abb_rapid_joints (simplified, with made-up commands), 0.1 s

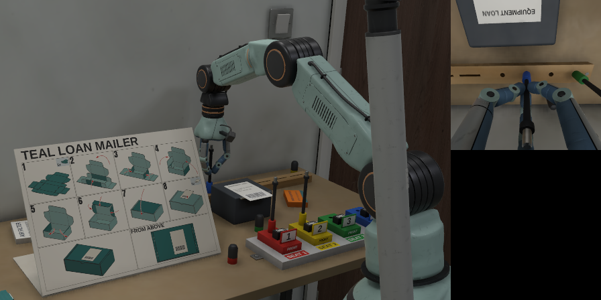R joints 27 47 57 5 67 -63, 556 -298 92, 0 0 -100, 83 56 -1, 5, tips 0 -10 147, 10 6 147, -8 5 147. Torso joints 205. Base. Camera -342 1221 702, 47 -83 -30, -86 -50 5
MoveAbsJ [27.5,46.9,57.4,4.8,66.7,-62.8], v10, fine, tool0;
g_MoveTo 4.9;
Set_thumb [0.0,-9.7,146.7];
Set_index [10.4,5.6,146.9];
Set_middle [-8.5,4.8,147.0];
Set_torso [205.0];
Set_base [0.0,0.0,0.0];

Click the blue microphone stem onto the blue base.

MoveAbsJ [27.4,46.8,57.3,4.7,66.9,-62.7], v10, fine, tool0;
g_MoveTo 0.0;
Set_thumb [0.0,-0.7,141.7];
Set_index [-1.6,-0.4,139.9];
Set_middle [3.5,-2.2,140.0];
